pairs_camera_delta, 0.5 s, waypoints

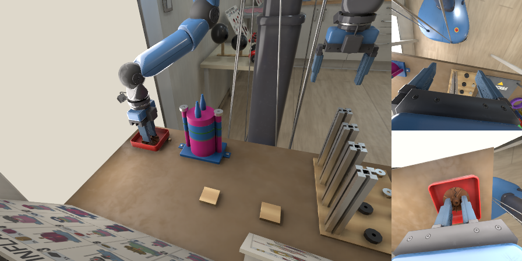R -167 17 725, 9 79 60, 36 -59 72, 25. L 379 -143 548, 8 80 60, 93 15 -33, 94. Base. Camera 462, -8 -80 -60

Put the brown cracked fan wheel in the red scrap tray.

R: position x=-5 y=-43 z=-33 rotation rx=+0.0 ry=+0.0 rz=+0.1 grip=+40 | base forward=+0 left=+0 turn_left=+0.0
